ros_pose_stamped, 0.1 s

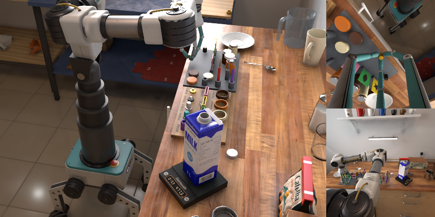R 415 108 946, 0 0 -100, -36 93 0, 13, tips 0 -12 199, 11 7 199, -11 7 200. Base. Camera 582 -1231 1770, -16 76 -63, 98 21 0
pose: {position: {x: 0.4148, y: 0.1081, z: 0.9460}, orientation: {x: -0.183, y: 0.983, z: 0.001, w: 0.001}}
gripper: {position: 0.0126}
thumb: {thumb_x: 0.0000, thumb_y: -0.0118, thumb_z: 0.1992}
index: {index_x: 0.0114, index_y: 0.0066, index_z: 0.1994}
middle: {middle_x: -0.0113, middle_y: 0.0067, middle_z: 0.1996}
base: {forward: 0.0000, left: 0.0000, turn_left: 0.000}

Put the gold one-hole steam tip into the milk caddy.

pose: {position: {x: 0.4230, y: 0.0678, z: 0.9621}, orientation: {x: -0.396, y: 0.918, z: 0.001, w: 0.000}}
gripper: {position: 0.0005}
thumb: {thumb_x: 0.0000, thumb_y: -0.0019, thumb_z: 0.1962}
index: {index_x: -0.0026, index_y: -0.0004, index_z: 0.1934}
middle: {middle_x: 0.0027, middle_y: -0.0021, middle_z: 0.1937}
